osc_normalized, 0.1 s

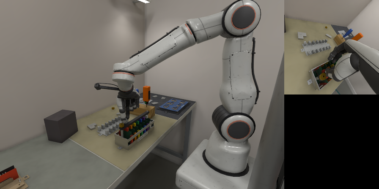R 517 142 136, 0 0 -100, 67 -74 0, 35, tips 24 40 176, 34 97 178, 9 98 178, -14 57 94, -30 55 85. Base. Camera -32 611 494, 64 -71 -30, -74 -67 -1

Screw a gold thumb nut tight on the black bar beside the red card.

[-0.046, 0.033, -0.002, -0.010, -0.008, 0.017, 0.46, 0.006, -0.029, 0.004, 0.000, 0.000, 0.000, 0.000, 0.000, 0.000, 0.000, 0.000, 0.000, 0.000, 0.000, 0.000, 0.000, 0.000, 0.000]
